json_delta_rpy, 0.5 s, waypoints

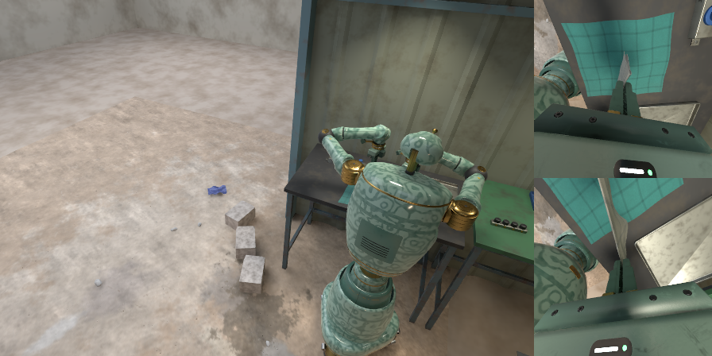R 374 44 199, 0 0 -100, 99 -14 0, 3. L 402 236 200, 0 0 -100, 99 -14 0, 3. Base. Camera -1156 -164 1206, 64 47 -60, 61 -80 2

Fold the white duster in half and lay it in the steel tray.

{"right": {"position": {"x": 6.4, "y": -3.2, "z": 0.5}, "rotation": {"roll": -0.2, "pitch": -0.5, "yaw": 0.2}, "grip": 0.05}, "left": {"position": {"x": 6.5, "y": -2.2, "z": 0.2}, "rotation": {"roll": -0.1, "pitch": -0.5, "yaw": 0.2}, "grip": 0.04}, "base": {"forward": 0.0, "left": 0.1, "turn_left": 0.0}}
